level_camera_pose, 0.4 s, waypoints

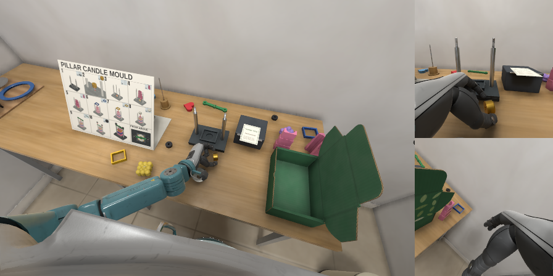R 560 368 199, 0 100 0, 22 0 98, 96, tips 15 -12 123, 21 106 124, 4 106 125. L 25 591 342, 69 69 24, 14 20 -97, 27, tips 15 -18 124, 15 -76 125, 6 -43 75. Base. Head 12 54. Camera 617, 0 81 59, 100 0 0
R640592300500600500522500598096t500500500i500500500m500500500 L506648336569569524514520403027t500500500i500500500m500500500 B500500500 E500500

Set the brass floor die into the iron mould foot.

L506649336569569524514520403020t500495500i500504500
